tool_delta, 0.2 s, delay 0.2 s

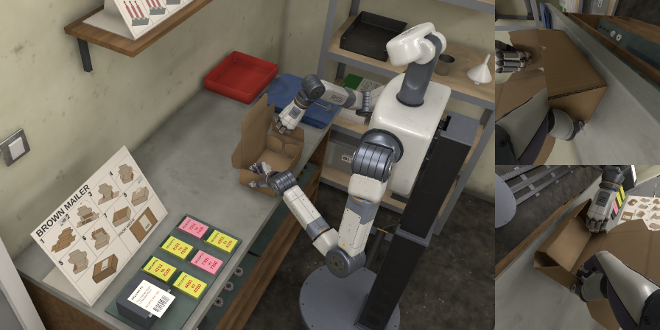R 220 1220 1481, -15 86 48, -54 33 -77, 0, tips 14 38 125, 21 49 124, 4 52 125, -13 52 123, -28 51 110. L 84 1314 1270, -74 63 23, -36 -8 -93, 6, tips 13 -37 123, 21 -58 124, 4 -59 124, -12 -59 121, -27 -58 109. Base. Camera 1346, 4 69 72, 100 -5 0

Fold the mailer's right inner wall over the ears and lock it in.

R498543483519502500500t504531485i499492497m500497498r501493497l501497499 L506499507499496500494t503490497i499504498m500501499r500501499l500500500 B500500500
